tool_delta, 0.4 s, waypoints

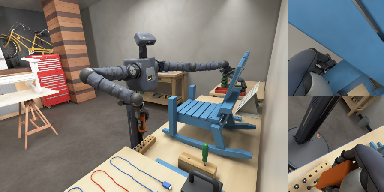R -56 439 827, 1 100 -1, 17 0 99, 36, tips 14 21 124, 21 72 125, 4 72 125, -13 72 122, -27 68 109. L 680 336 1029, 3 100 -3, -73 4 68, 43, tips 15 -18 124, 21 -76 126, 4 -76 126, -13 -75 122, -28 -86 110. Base. Camera 664, -2 30 95, 100 7 0

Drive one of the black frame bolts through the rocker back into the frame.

R500501506500500500485t502530491i500484496m501492498r501496499l500500500 L502502496501500502485t495457484i500529491m501514495r501508498l500499499 B500500500
